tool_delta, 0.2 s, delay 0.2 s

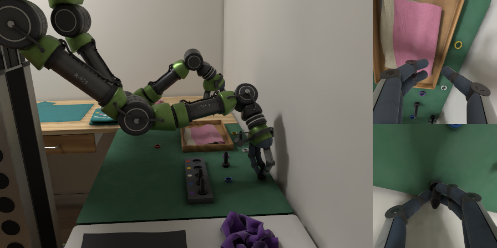R 232 473 902, 12 99 0, -38 5 92, 7, tips 0 -13 145, 12 10 147, -12 12 147. L 119 381 1263, 12 99 1, 97 -12 20, 23, tips 0 20 145, 12 -19 146, -12 -20 146. Base. Camera 509, -1 33 94, 100 2 0

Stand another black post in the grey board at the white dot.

R500500500500500500493t500507497i500496498m500495498 L500500500500500500501t500501500i500500500m500499500 B500500500
